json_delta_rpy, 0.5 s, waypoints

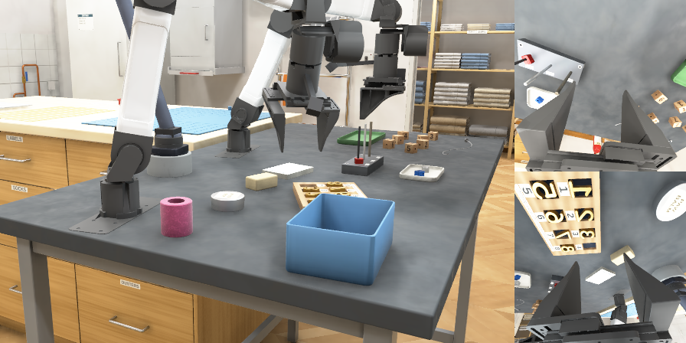R 330 -124 104, -16 27 -95, -87 -49 1, 70. L 396 295 119, -1 -1 -100, 0 100 -1, 75. Camera 531 -1041 271, -29 93 -23, 95 30 1

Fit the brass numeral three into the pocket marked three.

{"right": {"position": {"x": -24.9, "y": -15.3, "z": 15.8}, "grip": 1.00}, "left": {"position": {"x": 0.0, "y": -0.1, "z": 0.0}}}
